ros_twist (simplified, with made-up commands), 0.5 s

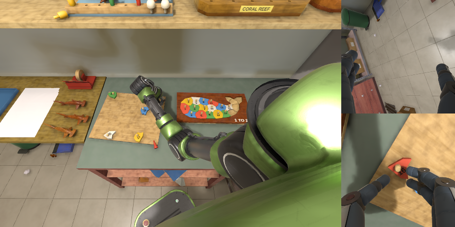R 610 -259 63, 0 0 -100, -1 100 0, 27, tips 0 -22 146, 12 22 147, -12 21 147. L 189 526 2, 59 14 -80, -72 -36 -60, 126, tips 0 75 145, 12 -74 147, -12 -74 147. Base. Head -32 56. Camera 93 -37 819, 47 -30 -83, -53 -85 0

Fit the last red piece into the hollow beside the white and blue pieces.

right_twist: {linear: {x: -0.001, y: -0.004, z: -0.041}, angular: {x: 0.00, y: 0.00, z: 0.00}}
right_gripper: {position: 0.011}
right_thumb: {thumb_x: 0.000, thumb_y: 0.019, thumb_z: 0.000}
right_index: {index_x: 0.000, index_y: -0.018, index_z: 0.000}
right_middle: {middle_x: 0.000, middle_y: -0.013, middle_z: 0.000}
left_twist: {linear: {x: 0.000, y: 0.000, z: 0.000}, angular: {x: 0.00, y: 0.00, z: 0.00}}
left_gripper: {position: 0.126}
left_thumb: {thumb_x: 0.000, thumb_y: 0.000, thumb_z: 0.000}
left_index: {index_x: 0.000, index_y: 0.000, index_z: 0.000}
left_middle: {middle_x: 0.000, middle_y: 0.000, middle_z: 0.000}
cmd_vel: {linear: {x: 0.000, y: 0.000}, angular: {z: 0.000}}
head: {pan: 0.00, tilt: 0.00}
